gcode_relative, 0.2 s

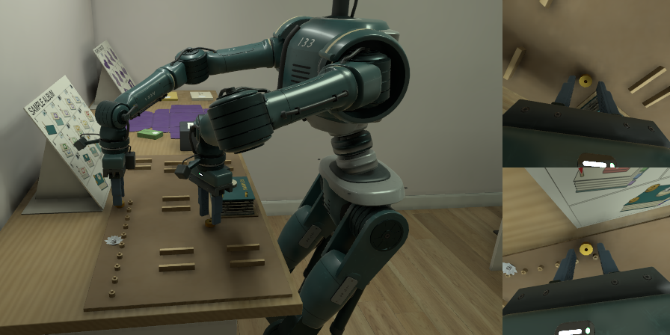R 552 -18 38, 0 0 -100, -3 -100 0, 40. L 335 105 38, 0 -1 -100, 49 -87 1, 40. Base. Camera 414 1057 527, -17 -92 -36, -99 17 3

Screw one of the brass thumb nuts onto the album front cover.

T2 G91 G1 X-0.4 Y1.9 Z-10.2
